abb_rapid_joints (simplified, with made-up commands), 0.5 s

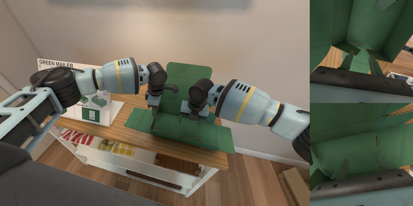R joints 101 15 -93 76 82 -81 62, 547 -50 52, 4 2 -100, 1 -100 -1, 80. L joints 105 25 -92 82 85 -86 -29, 550 123 87, 1 1 -100, -100 -6 -1, 45. Torso joints 461. Base. Head 15 44. Camera 158 21 532, 69 19 -69, 26 -97 0
T_ROB_R: MoveAbsJ [101.2,14.7,-92.8,76.0,81.6,-81.4,61.8], v10, fine, tool0;
T_ROB_R: g_MoveTo 79.9;
T_ROB_L: MoveAbsJ [104.6,24.6,-91.7,81.7,85.1,-85.6,-29.2], v10, fine, tool0;
T_ROB_L: g_MoveTo 45.3;
Set_torso [460.8];
Set_base [0.0,0.0,0.0];
Set_head [15.0,44.1];

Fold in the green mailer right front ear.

T_ROB_R: MoveAbsJ [106.2,20.4,-90.7,85.2,87.6,-87.2,47.2], v150, fine, tool0;
T_ROB_L: MoveAbsJ [103.8,24.1,-91.9,80.2,85.5,-85.5,-30.1], v20, fine, tool0;
T_ROB_L: g_MoveTo 45.9;
Set_base [-0.1,0.1,0.0];
